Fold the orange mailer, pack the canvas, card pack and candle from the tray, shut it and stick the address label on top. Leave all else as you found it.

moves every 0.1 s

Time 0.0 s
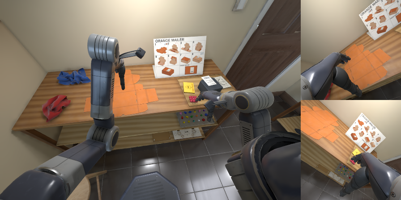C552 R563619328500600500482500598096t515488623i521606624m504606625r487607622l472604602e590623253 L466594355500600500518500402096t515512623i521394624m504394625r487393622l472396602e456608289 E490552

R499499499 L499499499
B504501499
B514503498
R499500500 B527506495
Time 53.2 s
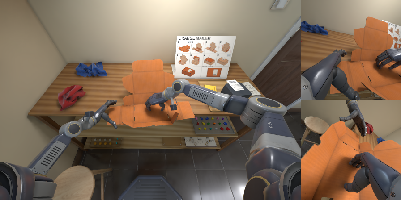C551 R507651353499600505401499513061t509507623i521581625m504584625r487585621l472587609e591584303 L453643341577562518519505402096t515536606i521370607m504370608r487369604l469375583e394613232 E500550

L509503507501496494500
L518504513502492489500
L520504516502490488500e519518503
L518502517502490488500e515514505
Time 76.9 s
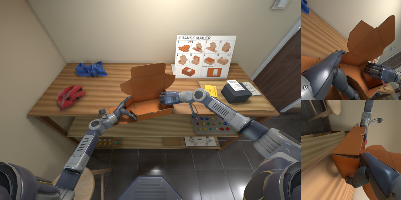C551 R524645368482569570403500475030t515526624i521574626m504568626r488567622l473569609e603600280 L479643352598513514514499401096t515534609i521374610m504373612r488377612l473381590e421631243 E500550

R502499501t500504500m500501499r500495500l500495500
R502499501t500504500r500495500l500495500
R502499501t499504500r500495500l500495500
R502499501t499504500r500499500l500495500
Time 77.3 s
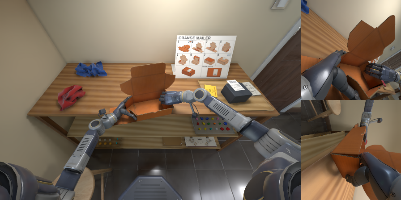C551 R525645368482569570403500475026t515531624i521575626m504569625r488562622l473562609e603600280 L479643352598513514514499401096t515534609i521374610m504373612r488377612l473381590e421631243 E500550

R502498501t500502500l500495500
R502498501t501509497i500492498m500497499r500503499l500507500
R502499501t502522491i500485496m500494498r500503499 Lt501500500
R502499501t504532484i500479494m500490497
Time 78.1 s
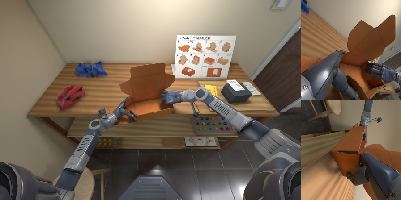C551 R526644369482569570403500475013t516539622i521569624m504566624r487564621l473567609e603600280 L478643352598513514514499401096t515534608i521374610m504373612r488377612l473381590e421631242 E500550

Rt501517493i500488497m500493498
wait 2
R500499500
R501499500
hold
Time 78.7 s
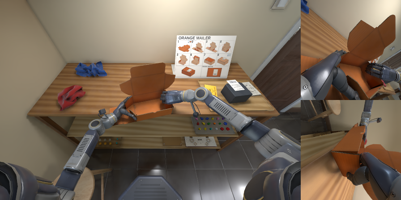C551 R526644369482569570403500475013t516539622i521568625m504566624r487563621l473566609e603600280 L479643352598513514514499401096t514534609i521374610m504373612r488377612l473381590e421631242 E500550

Rt501519492i499488497m500493498r500498500l499499500
Rt502522490i499486496m500492497
Rt502525488i499484495m501491496r501497499
Rt502526487i500483495m501490496r501496499
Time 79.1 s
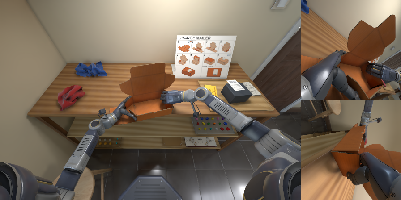C551 R526644369482569570403500475011t516540622i520567625m504565624r487563621l472566609e604600280 L479643352598513514514499401096t514534609i521374610m504373612r488377612l473381590e421631242 E500550

R501499500
Rr500496499l500499500
R501499500
R501498499t502523489i499489497m500492498r500494498l500498500
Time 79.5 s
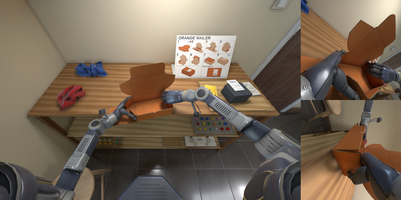C551 R527644369482569570403500475004t516543621i521562624m504563623r487563621l472565609e604600280 L478643352598513514514499401096t514535608i521374610m504373612r488377612l473381590e421631242 E500550

hold
R501499500m500491497r501494498
Rt502524488i500487496m500490496l500498500
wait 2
Rm501489496l501497499
R498506500
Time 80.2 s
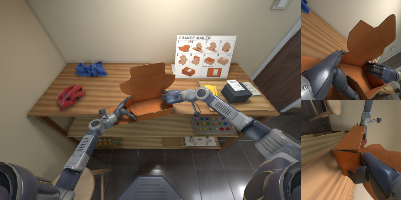C551 R527644369482569570403500475004t516544622i521562624m504562624r488563621l472562609e604600280 L479643352598513514514499401096t514535608i522374610m504373612r488377612l473381590e421631243 E500550

R495512499e497504501
R495515498
R496520499
R496522499t506528485i499486495m500492498r500497499l501499500
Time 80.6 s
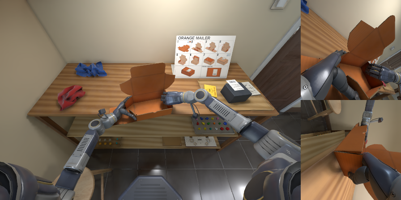C551 R526646369482568571403499476003t511542622i521561624m504561624r488561621l472561609e603601280 L478643353598513514514499401096t514534609i522374610m504373612r488377612l473381590e420631244 E500550

R497522500
R497525500
R497526500
R497525500 L501512501
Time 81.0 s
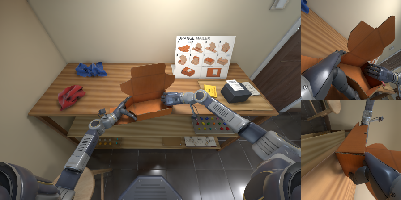C551 R526648370482569570403498477003t509542622i521560624m504561625r488562621l472562609e602602281 L478643353598512514514499401096t514534609i522374610m504373612r487377611l473381590e421631245 E500550

hold
hold
L503504502497494495500
L505498502500490496500
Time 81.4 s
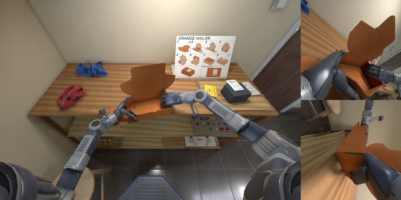C551 R526648370482570569403498477003t508542622i521560624m504561625r488562621l472562609e602602281 L479643353598513516516500401096t514534609i522374610m504373612r487377612l472381590e422632243 E500550

L504496502501490496500
L504496504501493497500
L505498505501495498500e513502495
R496523500 L505500505502495499500e513502495
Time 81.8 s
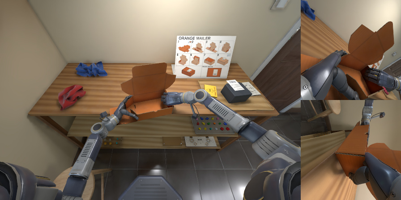C551 R527648370483570569403499477003t508542622i521560624m504561625r488561621l472561609e603602281 L479641353596510524524502403096t514535608i522374610m504373612r487378612l472382591e429634239 E500550

hold
hold
hold
L499502502499498502500m500500499
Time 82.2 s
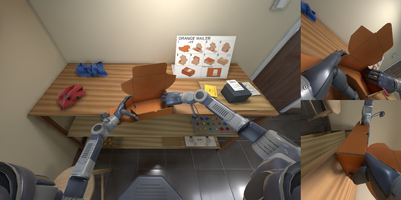C551 R527648370483570569403499477003t508541622i521560624m504560625r488561621l472561609e603602281 L479640353596509526526504404096t514535608i522374610m504373612r487378612l472382591e431634238 E500550

R497522500 L493502500498499504500t501499501i499499499m500499499r500498498l499498498
R497517500 L487502500497499505500t501501499i499497498m500497498r500494495l499495495
R498511500 L482501499496499506500t501502498i500496497m500497498r500491493l498494493
R498505500502498499500 L481501499495500507500m500498498r500493494
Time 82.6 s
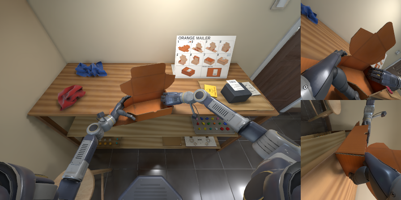C551 R526648369483570569403499477004t508542622i521560624m504561625r488561621l472561609e603601280 L475641351595515526526503403096t515535608i521372609m504371610r487374609l471378588e422632236 E500550

R499500499e501499499 L482501498496501507500l499497496
R499500498502500500500 L489500498498501504500
R499500495501502500500 L495500499499502501500
R499500491501504500500 L498500500500504501500
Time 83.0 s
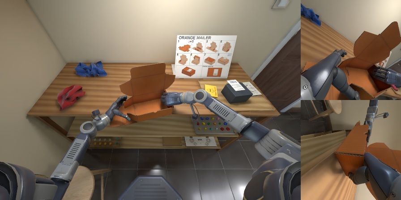C551 R526647367484570569403500477004t510542622i521560624m504561625r488562621l473561609e604600278 L469641350594524523524500403096t515536607i521370607m504370609r487369604l470376585e415628235 E500550

R500501488501505501500 L498500500500506500500
R500501485501507501500 L497500501500507500500
R500501483500508500500 L497500502500508500500
R499501482500508500500 L497500503500509500500
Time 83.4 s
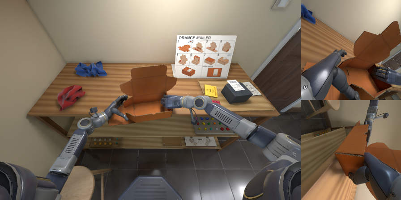C551 R527647363490570571401500486004t510542622i521560624m504561625r488562621l473561609e608598275 L468641350596524515515500401096t515536607i521370607m504370609r487369604l470376585e412627240 E500550

R499501483501508500500t508529485m501492496e508496492 L497500503500509500500
R499501484501508500500e504502490 L498500502500507500500
R499501486500507500500e500509488 L498500502500506500500
R498501490500505501500 L499499501501505500500
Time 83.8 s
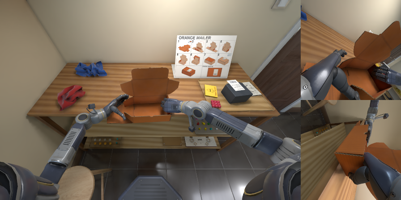C551 R527647356499570572400500498004t510542622i521560624m505561625r488562621l473561609e610599270 L467641351597524503503500400096t515536607i521370607m504370609r487369604l470376585e408625247 E500550

R499501494t508526487i499488495
R500501496500501500500t508527486 L500500500500501500500
Rt509529485i499487494
Ri500487495 L500500499
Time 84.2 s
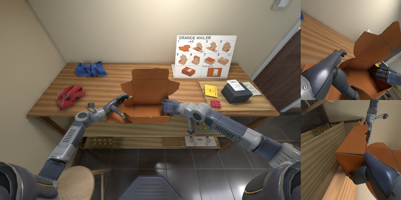C551 R527647354501570572400500501004t509542622i520560624m505561625r488562621l473562609e609601268 L466641352597524499499500400096t515536607i521370607m504370609r487369604l470376585e407624249 E500550

hold
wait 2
L500500498
L500499496
hold
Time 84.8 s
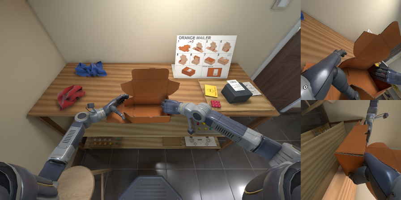C551 R527647354501570572400500501004t510542622i522560624m505561625r488562621l473562609e609601268 L466641351597524499499500400096t515536607i521370607m504370609r487369604l470376585e408624248 E500550

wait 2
Rt504517493i499493497m500495498r500498499l500499500
Rt500502500i500499500m500499500r500499500l500499500
Rt500499500i500501500m500501500r500501500l500501500
Rt501498500i500503500m500503500r500503500l500503500
Rt501497500i500504500m500504500r500504500
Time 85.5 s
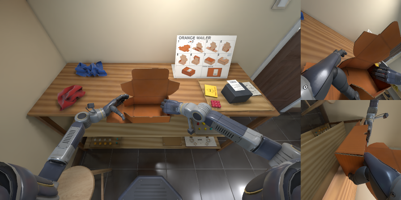C551 R527647354501570572400500501008t509539623i521562624m505563625r488563621l473563609e609601268 L466641351597524499499500400096t515536607i521370607m504370609r487369604l470376585e408624248 E500550

Rt502489500i500508500m500507500r500507500l500508500
R500500500501500500500t503480501i500516501m500514500r500512501l500512500
Rt504482501i500512501m499510500r500511500l500512500
Rt503488501i500505501l499509500
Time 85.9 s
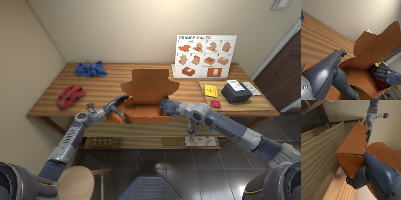C551 R527647354501570572400500501039t512522623i521577625m505575625r488575622l473575609e609602268 L466641351597524499499500400096t515536607i521370607m504370609r487369604l470376585e408624248 E500550

Rt502495501r500502500
hold
Rt501499500
hold
Ri500501500
R499497499500499500500
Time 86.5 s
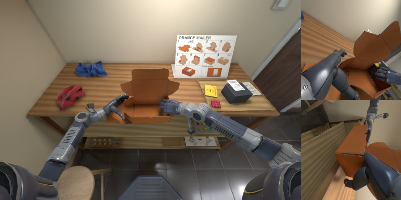C551 R527647354501570572400500501044t515517624i521576626m504576625r488577622l472580609e609602268 L466641351597524499499500400096t515536607i521370607m504370609r487369604l470376585e408624248 E500550

R497492499500497500500
R497485500499496500500
R498478500495498500500
R499472501490499500500
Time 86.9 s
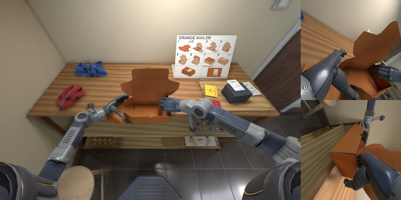C551 R526642354498572569400500497045t515517624i521577626m504576625r488577622l472580609e611596272 L466641351597524499499500400096t515536607i521370607m504370609r487369604l470376585e408624248 E500550

R499469501483500500500
R497469501478500499500
R494474501477500499500
R489481499477502500500e485477531
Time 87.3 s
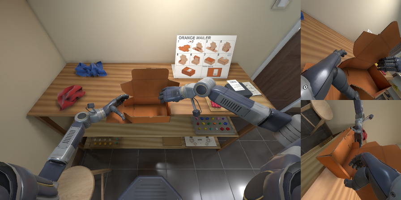C551 R525631354499587549400500497045t515517624i521577626m504576625r488577622l472580609e609582285 L466641351597524499499500400096t515536607i521370607m504370609r487369604l470376585e408624248 E500550

R482489497478506502500e482482529
R477496495479509502500
R474501494479510502500
R476512494483509502500
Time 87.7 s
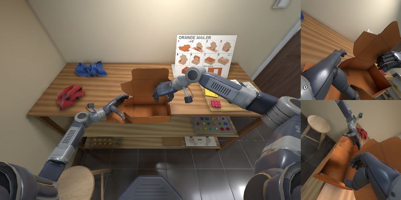C551 R515628351500599513400499509045t515517624i521577626m504576625r488577622l472580609e601577296 L466641351597524499499500400096t515536607i521370607m504370609r487369604l470376585e408624248 E500550

R486529496490506502500
R495541498496503501500e491521500
R499544499e492521498
R500539499e493519497 L501499498
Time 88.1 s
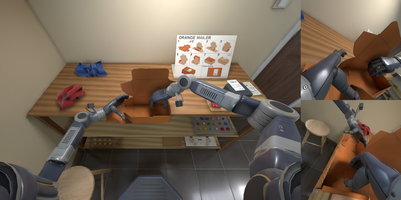C551 R511643350499600503401498515045t515517624i521577626m504576625r488577622l472580609e596584297 L466641351597524499499500400096t515536607i521370607m504370609r487369604l470376585e408624248 E500550

R500527499 L500500496500498500500
R501518499 L500500494
R501515499 L500499493500498500500
R501519498t500501501 L500500495500498500500
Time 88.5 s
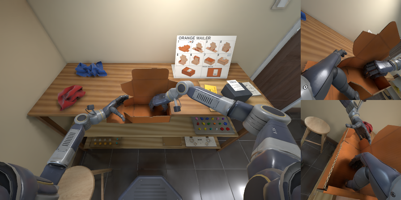C551 R511650351499600504401498515046t515516624i521577626m504576625r488577622l472580609e594589297 L466641349597524501501500400096t515536607i521370607m504370609r487369604l470376585e409625245 E500550

R502519499
hold
Rt501503501 L501501502
hold
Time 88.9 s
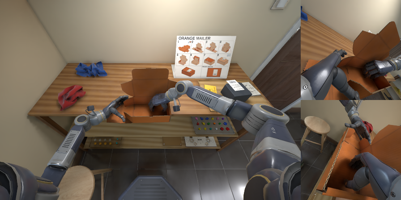C551 R511650352499600504401499515046t515515624i521576625m504576625r488577622l472580609e594588299 L466641349597524503503500400096t515536607i521370607m504370609r487369604l470376585e410626245 E500550

Rt501504501i499501500
hold
Rt501504501 L500500503
Rt501504501 L500500504
Rt501505501
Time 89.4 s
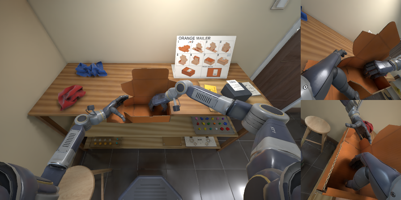C551 R511650352500600504401499515046t514515624i521576625m504576625r488577622l472580609e594588299 L466641350597524503503500400096t515536607i521370607m504370609r487369604l470376585e409626246 E500550

Ri500501501
hold
Rt502505501 Lt500498502i500503503m500502502r500502502l501502503
L499501502t500491507i500512509m500510508r500510509l502510510
Rt502506500 L497500502500499500500t500488510i500514511m500512510r500512510l502511511
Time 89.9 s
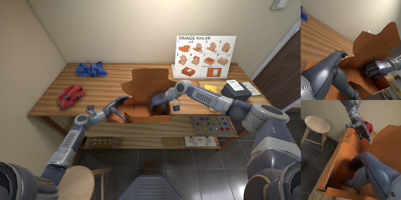C551 R511650352500600504401499515045t515516625i521576626m504576625r488577622l472580609e594588299 L466641350597524503503500400096t515533609i521374611m504373611r487372607l471380589e409626246 E500550

Ri499501500 L496500502t500490508i500514510m500512509r500513509l501510509
L497500501t500493505i500513508m500512508r500513508l500511508
L497500501t500495502i500514507m500513507r500512507l500510507
L497499501t500496502i500514505m500512505r500511505l500509506
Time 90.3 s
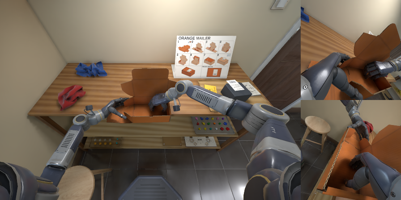C551 R511650352500600504401499515045t515516625i521577625m504576625r488577622l472580609e594588299 L464641350597524504504501400096t515521618i521393624m504392624r487391620l472395602e409626245 E500550

Rt502506500 L497500502t500495502i500501500m500512502r500511502l500508505
L498500502t500493504i500496498m500512500r500511501l500507504
L498500501t500492504m500505500r500506500l500503502
Lt500489504m500498500r500505500l500502501
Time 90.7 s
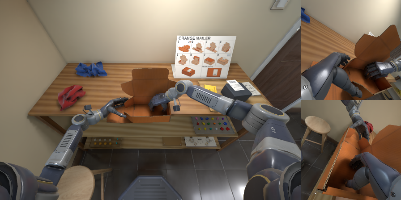C551 R511650352500600504401499515045t515516624i521577625m504576625r488577622l472580609e594588299 L463640350597524504504501400096t515513623i521392623m504402625r488403622l472403606e409625245 E500550

Rt502507500 L500500501t500488502
Lt500491501m500498500
L503500502t500494500e496498501
L505500502t500493501i500504502m500504500r500497500l500498499
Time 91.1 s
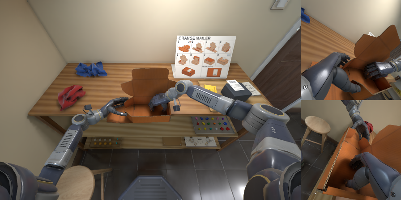C551 R511650352500600504401499515045t515516624i521577625m504576625r488577622l472580609e594588299 L464640350597524504503501400091t515502624i521392623m504399625r487404621l472404606e408625245 E500550

L507500502
L509501501t500494501i500505502m500505500r500499500l500499500
L516501501i500504501r500501500
Rt502508500 L525501500t500497500r500502500
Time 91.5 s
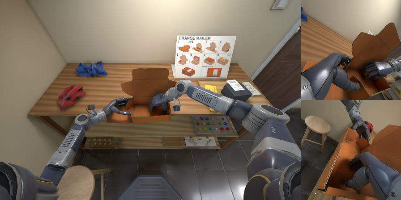C551 R511650352500600504401499515045t515516624i521577625m504576625r488577622l472580609e594588299 L468640350597524504504501400080t515495625i521397625m504403625r487403621l472403606e409625246 E500550

L531501500t501496500i500503501m500504500r500503500l500502501
L535501500i500504502m500505501r500502500l500501501e505503505
L539501499t501498500
Rt502508500 L539501500t501498500i501508502
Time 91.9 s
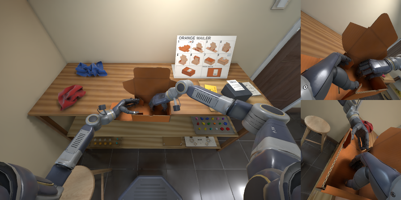C551 R511650352500600504401499515044t515517624i520576625m504576625r488577622l472580609e594588299 L482639350597524504504501400070t515490625i521403627m504408626r487405621l472405607e412627247 E500550

Ri501502501 L524501501t500497500i500504501
Lt500497500i500502500m500501500
L489501501t500499500i500500499
Rt502505500 L473501501t500504500i500498499m500499500
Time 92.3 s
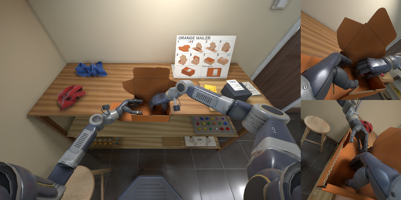C551 R511650352500600504401499515043t515518624i520577626m504576625r488577622l472580609e594588299 L482640350597524504504501400062t515487625i521410628m504409626r487405621l472405607e412627248 E500550

L463501500t500507500i500495498e491495493
Rt501505500i501501500 L461501500t500508500i500493498m500498500
L461501500t500507500i500493498
Rt501505500 L462500500t500508499i501494497m500498499
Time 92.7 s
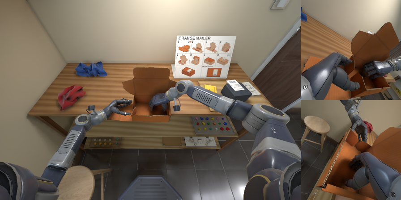C551 R511650352500600504401499515043t516518624i521577625m504576625r488577622l472580609e594588298 L466640349597524504504500400073t515496625i520407628m504407626r487405621l472405607e409626245 E500550

L473500500t500506499
Rt501504501 L489501501
Li500501499
Rt501504501i501501501
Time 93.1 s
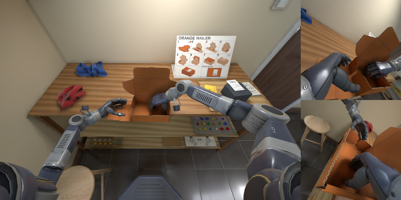C551 R511650352500600504401499516044t516518624i521577625m504576625r488577622l472580609e594588299 L461640349597524504503500400080t515500624i521405625m503406625r487405621l472405607e408625244 E500550

hold
hold
Rt500503500 L495491497503508507500t500497500i500504500m501504500r500504500l500504501e482489507
Ri502502500 L490481493507515513500t500488500i500513500m501512500r500512500l500512502e469478514
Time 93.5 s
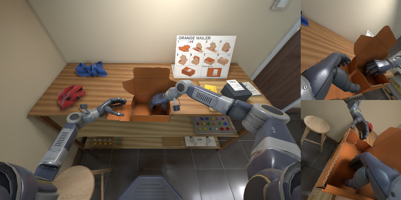C551 R511650352500600505401499516044t516518625i521576626m504576625r488577622l472580609e594588299 L459637348595531497496504400075t515499624i521408625m504408625r488408621l473409609e405623245 E500550

L487479491509517516500t500488500i500513500m500513500r500512500l500513501
L488483488511516516500t500489500i500513500m500512500r500512500l500510500
L488492483515513514500t500490500i500505500m500510500r500511500l500503500
L488501478519509512500t500492500i500505500m500504500r500505500l500504500
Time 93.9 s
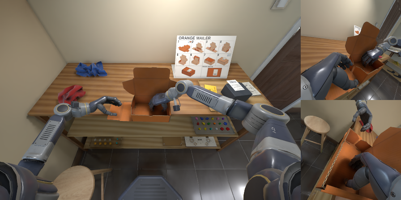C551 R511650352500600504401499516044t515517624i522577625m504576625r488577622l472580609e594588298 L453632340584553486472520406046t515484625i521422625m504424625r488424622l473421609e396615248 E500550

Ri500501500 L488509474522507510500t500497500i500504500m500504500r500504500
L489514473523506509500t500497500e517514468
L492518475524505507500t501492499i500504500m500503500e521515471
L495522479524506506500t500498500i500501500m500500501
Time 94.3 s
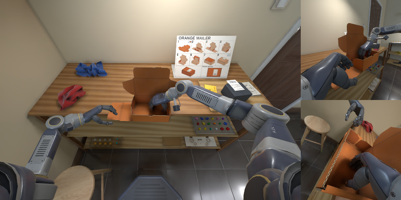C551 R511650352500600504401499516044t515517624i521577625m504576625r488577622l472580609e594588299 L449639329576565502461547421035t515478624i521427625m504427625r488426622l473424609e403621235 E500550

Rt500503501i500501501 L498527483524508504500t500501500
L500530486524509502500
L502532488524509502500
Ri500501500 L502533488524509502500
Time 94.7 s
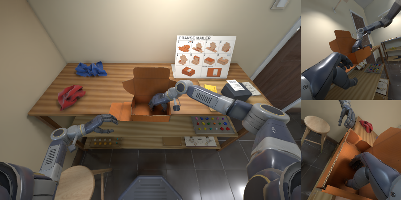C551 R511650352500600504401499515044t515517625i521577626m504576625r488577622l472580609e594588299 L448652323574565517451570448039t515480624i521427625m504426626r488426622l473424609e414628232 E500550

L502534488524509502500e507504508
L502535490523509501500e501501512
Rt501502500 L503537494518507501500e497501516
L505536500512504501500e497500519
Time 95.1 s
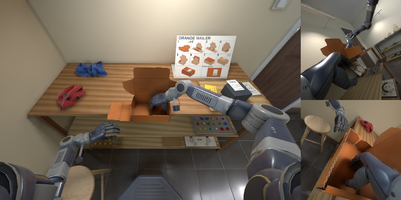C551 R511650352500600504401500515044t514517624i521577625m504576625r488577622l472580609e594588299 L450667320576559527446581477039t515480624i521427625m504426626r488426622l473424609e416629237 E500550

L506528511506498502500e500501515
L507518520501492501500e506503509
L507508525499488501500e511505501
L506498526500486501500e515506495
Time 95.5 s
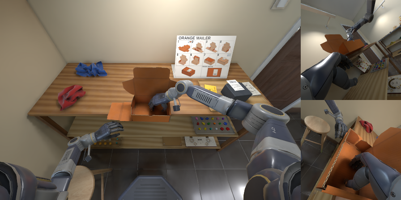C551 R511650352500600504401499515045t514517624i521577625m504576625r488577622l472580609e594588299 L452673328571559538448581472039t515480624i521427625m504426626r488426622l473424609e418630241 E500550

Rt502503501 L504487521500488501500
L502478515499492502500
L500472510498497503500
L500468506498501503500m500500499e494497494
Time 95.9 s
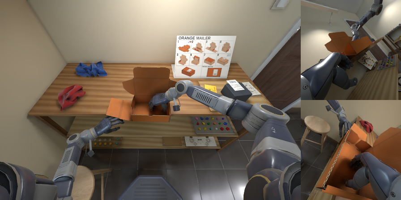C551 R511650352500600504401499515044t515517624i521577625m504576625r488577622l472580609e594588299 L453663334566562543448579466038t515480624i521427625m504427626r488426622l473424609e423632237 E500550

L500467505498505503500
Rt502502501i500500501 L501466506498508502500
L502464507498508503500m500498500
L502462507498508504500e473488511
